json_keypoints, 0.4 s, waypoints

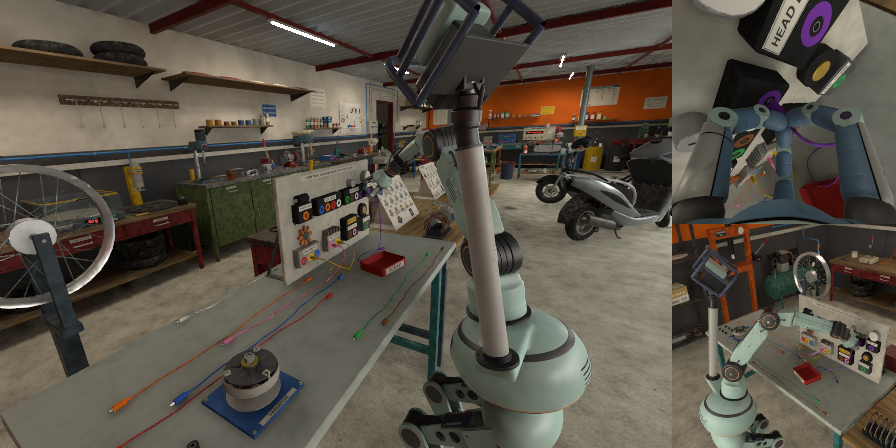R 593 -312 1050, 72 12 -69, -68 -12 -73, 1, tips 0 -5 130, 8 5 133, -9 5 133. Base. Camera -241 876 1333, 63 -72 -28, -76 -65 -5
{"arm": {"points": [507.7, -326.9, 1133.0, 600.6, -310.9, 1058.0, 586.4, -313.4, 1042.8], "thumb": [0.0, -5.2, 130.1], "index": [8.2, 5.2, 133.2], "middle": [-9.2, 5.0, 133.2]}, "base": [0.0, 0.0, 0.000]}

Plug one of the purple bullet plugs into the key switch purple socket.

{"arm": {"points": [524.2, -323.5, 1131.4, 617.0, -307.7, 1056.3, 603.5, -310.1, 1041.7], "thumb": [0.0, -1.8, 127.7], "index": [-4.2, -2.4, 123.6], "middle": [3.2, -1.9, 124.3]}, "base": [-0.1, 0.0, 0.000]}
